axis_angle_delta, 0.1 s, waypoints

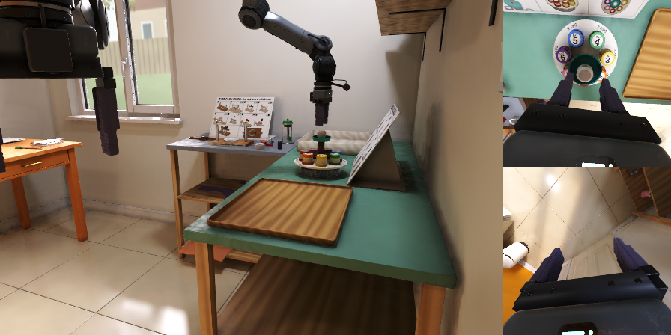R 442 -400 307, 0 0 -100, 0 100 0, 94. L 23 586 212, 0 0 -100, 36 -93 0, 50. Base. Camera 834 -465 374, -74 62 -26, 65 76 -2

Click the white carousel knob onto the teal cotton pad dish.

right position: 0.1 0.0 0.1
left position: 1.2 -2.3 3.3; rotation: -0.22 -0.97 -0.09 0.3
base: 0.0 0.0 0.0
